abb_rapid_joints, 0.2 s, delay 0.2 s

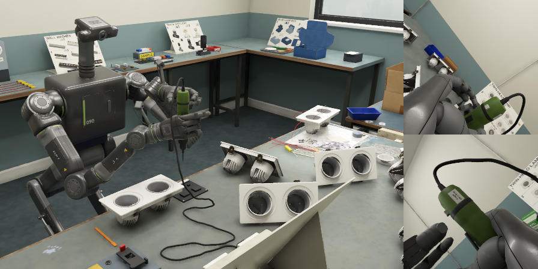R joints 47 -2 -24 99 14 -25 82, 616 56 1127, 36 92 16, 85 -40 35, 51, tips 16 2 124, 15 93 126, 6 43 77, -10 37 74, -24 38 69. L joints 62 14 -36 126 -3 -84 127, 550 34 1166, 68 -73 0, -73 -68 0, 57, tips 15 -10 125, 23 -82 125, 6 -83 125, -10 -40 66, -21 -39 60. Torso joints 210. Base. Camera 1492 -877 1572, -63 68 -37, 73 69 1
T_ROB_R: MoveAbsJ [47.0,-2.1,-23.9,99.2,14.4,-25.5,82.2], vmax, fine, tool0;
T_ROB_R: g_MoveTo 50.9;
T_ROB_R: Set_thumb [15.7,2.0,124.3];
T_ROB_R: Set_index [15.1,93.2,125.6];
T_ROB_R: Set_middle [6.1,42.8,77.5];
T_ROB_R: Set_ring [-9.7,37.4,74.4];
T_ROB_R: Set_little [-23.5,38.3,69.0];
T_ROB_L: MoveAbsJ [61.8,13.5,-35.9,125.9,-2.9,-83.7,126.6], vmax, fine, tool0;
T_ROB_L: g_MoveTo 57.3;
T_ROB_L: Set_thumb [15.2,-10.2,124.5];
T_ROB_L: Set_index [23.2,-82.4,125.5];
T_ROB_L: Set_middle [6.2,-82.5,125.1];
T_ROB_L: Set_ring [-9.9,-40.2,66.0];
T_ROB_L: Set_little [-21.1,-38.7,59.9];
Set_torso [210.3];
Set_base [0.0,0.0,0.0];

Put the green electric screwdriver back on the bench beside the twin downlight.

T_ROB_R: MoveAbsJ [47.2,-1.9,-23.9,99.4,14.5,-26.2,82.2], vmax, fine, tool0;
T_ROB_R: g_MoveTo 38.2;
T_ROB_R: Set_thumb [12.7,11.4,125.8];
T_ROB_R: Set_index [14.7,92.5,125.3];
T_ROB_R: Set_middle [7.1,42.9,61.4];
T_ROB_R: Set_ring [-9.8,41.3,53.1];
T_ROB_R: Set_little [-21.5,38.5,50.9];
T_ROB_L: MoveAbsJ [62.5,12.1,-36.6,123.7,-4.0,-83.3,126.8], vmax, fine, tool0;
T_ROB_L: g_MoveTo 57.5;
T_ROB_L: Set_thumb [15.1,-10.3,124.5];
T_ROB_L: Set_index [23.2,-82.5,125.5];
T_ROB_L: Set_middle [6.1,-82.3,125.1];
T_ROB_L: Set_ring [-10.0,-40.3,66.0];
T_ROB_L: Set_little [-20.7,-38.6,60.3];
Set_base [0.0,0.1,0.0];
